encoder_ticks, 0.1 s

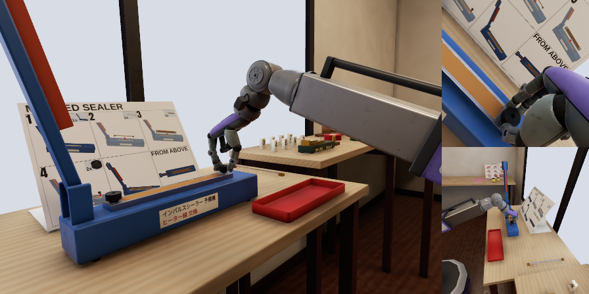R joints -3 112 202 6 -76 -11, 786 77 97, -1 -1 -100, 97 25 -1, 19, tips 15 30 122, 23 65 123, 6 63 122, -8 28 67, -17 31 58. Torso joints 346. Base. Camera 275 528 236, 75 -65 -13, -66 -75 -4
2010,3320,202,2120,1186,1927,19,15,30,122,23,65,123,6,63,122,-8,28,67,-17,31,58,346,0,0,2048

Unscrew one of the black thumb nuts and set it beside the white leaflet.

2055,3309,230,2321,1110,1598,5,15,33,122,23,63,123,6,62,122,-8,28,68,-16,31,58,346,0,0,2048
